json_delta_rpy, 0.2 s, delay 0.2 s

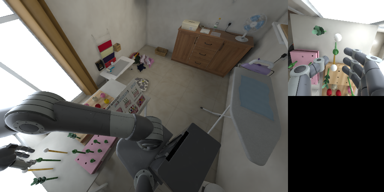R 466 565 1040, 0 0 -100, 95 31 0, 40, tips 0 -33 176, 30 30 178, 0 31 178, -30 30 178. Base. Camera -9 107 1695, 41 -40 -82, -70 -71 0

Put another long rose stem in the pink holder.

{"arm": {"position": {"x": -0.8, "y": 0.9, "z": -13.8}, "grip": 0.27}}
